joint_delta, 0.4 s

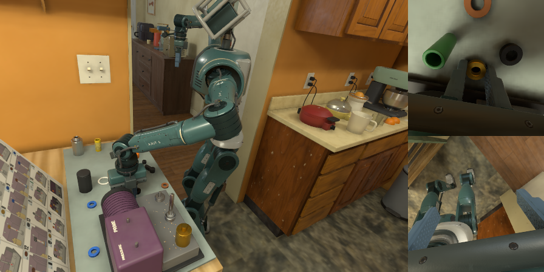R joints -1 123 35 136 -44 86 -125, 252 -244 346, 0 0 -100, 0 -100 0, 110. L joints 68 90 -96 103 83 -63 -45, 332 490 22, 0 0 -100, -87 -50 0, 26. Torso joints 464. Base. Camera 157 1067 604, -8 -88 -47, -99 1 13

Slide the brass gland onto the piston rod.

R501499500500500500500500 L512515518516507470498496
